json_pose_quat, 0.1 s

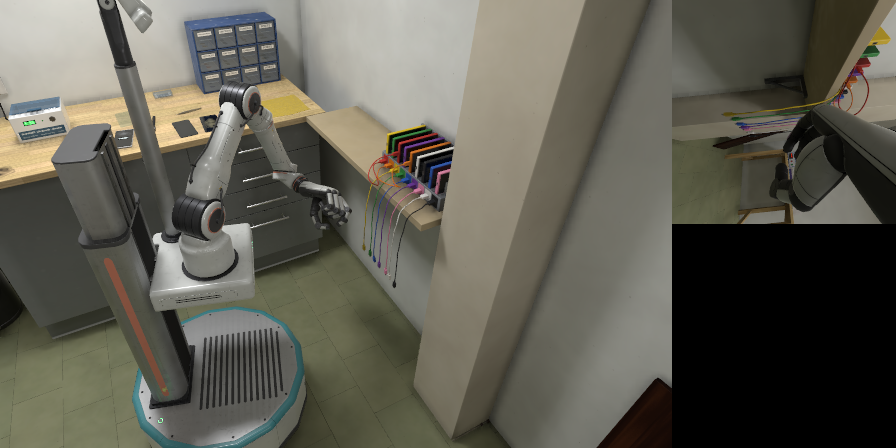R 473 168 740, 6 -81 -58, 92 -19 35, 11, tips 25 44 154, 25 90 157, 9 62 105, -14 57 94, -30 55 85. Base. Camera 271 -1059 1728, 13 78 -61, 98 -18 -1
{"arm": {"position": [0.473, 0.168, 0.740], "rotation": [0.394, 0.734, 0.501, -0.232], "gripper": 0.011, "thumb": [0.025, 0.044, 0.154], "index": [0.025, 0.090, 0.157], "middle": [0.009, 0.062, 0.105], "ring": [-0.014, 0.057, 0.094], "little": [-0.030, 0.055, 0.085]}, "base": [0.000, 0.000, 0.000]}

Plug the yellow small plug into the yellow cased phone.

{"arm": {"position": [0.481, 0.169, 0.723], "rotation": [0.416, 0.696, 0.530, -0.249], "thumb": [0.025, 0.044, 0.155], "index": [0.024, 0.090, 0.156], "little": [-0.030, 0.055, 0.084]}}
